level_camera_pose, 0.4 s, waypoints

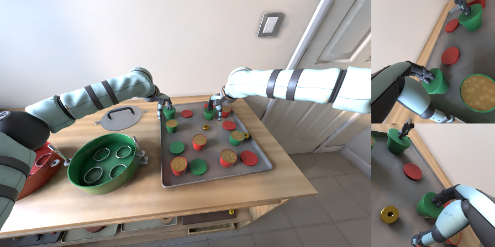R 122 356 445, 2 100 -5, -35 5 93, 68, tips 13 -1 104, 18 80 105, 3 80 105. L -99 356 454, -2 100 -4, -40 -5 -91, 68, tips 13 1 104, 18 -80 106, 3 -80 105. Base. Head 4 29. Camera 419, -1 68 73, 100 2 0
R531589361502600495465505593068t500500500i500500500m500500500 L475589364498600496460495409068t500500500i500500500m500500500 B500500500 E500500

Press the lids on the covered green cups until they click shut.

R529587366501600497465503594068i500499500m500500501 L477587369499600497460496409067i500500499m500501501 E500501
